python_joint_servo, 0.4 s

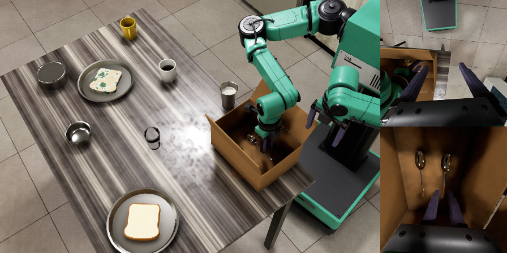R joints 75 49 -85 115 81 -86 -16, 441 -127 46, -2 6 -100, -99 13 3, 22. L joints 109 26 -91 90 -73 97 -115, 390 15 224, 0 0 -100, 0 100 0, 80. Torso joints 685. Camera 1063 211 1191, -37 -43 -83, -70 71 -5
right.servo_j([1.315, 0.847, -1.486, 2.007, 1.415, -1.496, -0.286])
right.gripper.move(0.022)
left.servo_j([1.899, 0.455, -1.592, 1.567, -1.276, 1.694, -2.014])
left.gripper.move(0.080)
torso.move(0.685)

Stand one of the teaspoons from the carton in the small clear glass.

right.servo_j([1.264, 0.832, -1.519, 1.979, 1.354, -1.443, -0.291])
